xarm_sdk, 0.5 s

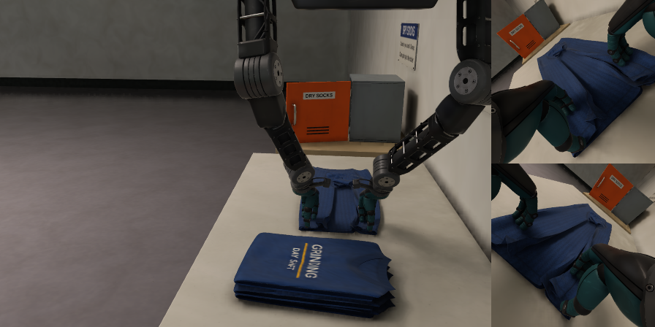R 211 -71 825, 0 0 -100, 99 17 0, 53, tips 15 13 124, 21 81 125, 4 81 125, -12 81 122. L 212 101 824, 0 0 -100, -98 19 0, 51, tips 15 -14 124, 21 -80 125, 4 -80 125, -12 -81 121. Base. Camera -1251 89 1419, 95 14 -27, 14 -99 0
right.set_servo_cartesian([210.9, -71.1, 824.5, 180.0, 0.2, 99.6])
right.set_gripper_position(467)
right.move_thumb(14.6, 12.9, 124.3)
right.move_index(21.1, 80.5, 125.3)
right.move_middle(3.8, 80.6, 125.3)
right.move_ring(-12.5, 80.8, 121.5)
left.set_servo_cartesian([212.0, 100.5, 824.2, -179.8, 0.0, -101.2])
left.set_gripper_position(453)
left.move_thumb(14.5, -13.8, 124.3)
left.move_index(21.1, -80.0, 125.1)
left.move_middle(3.6, -80.1, 125.4)
left.move_ring(-12.5, -80.8, 121.5)
base.move(0.0, 0.0, 0.0)

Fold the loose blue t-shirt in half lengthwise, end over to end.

right.set_servo_cartesian([211.1, -71.2, 817.8, 180.0, 0.2, 99.6])
right.set_gripper_position(463)
right.move_thumb(14.7, 13.4, 124.3)
right.move_index(21.1, 80.0, 125.3)
right.move_middle(3.8, 80.2, 125.3)
right.move_ring(-12.4, 81.0, 121.6)
left.set_servo_cartesian([212.0, 100.6, 816.9, -179.8, 0.0, -101.2])
left.set_gripper_position(455)
left.move_thumb(14.7, -14.1, 124.3)
left.move_index(21.1, -79.7, 125.1)
left.move_middle(3.6, -79.6, 125.3)
left.move_ring(-12.4, -80.5, 121.5)
